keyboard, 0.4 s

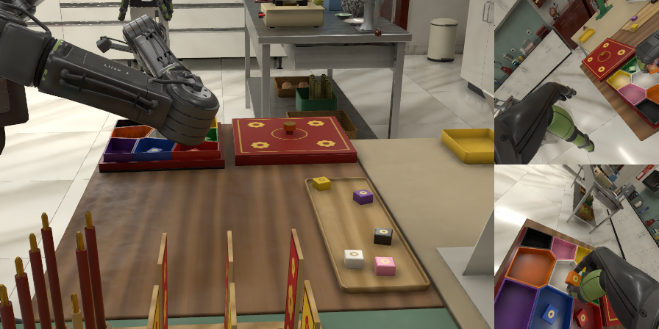R -193 402 1333, 0 100 0, 30 0 95, 14, tips 15 26 125, 15 65 126, 7 44 69, -10 41 61, -21 40 55. L -264 220 1590, 0 100 0, -100 0 4, 96, tips 15 12 123, 21 -106 124, 4 -106 125, -13 -107 122, -28 -104 102. Base. Camera 495, 0 37 93, 100 1 0

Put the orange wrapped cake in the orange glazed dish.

R> a64 f16 w21 q11 j1 x14
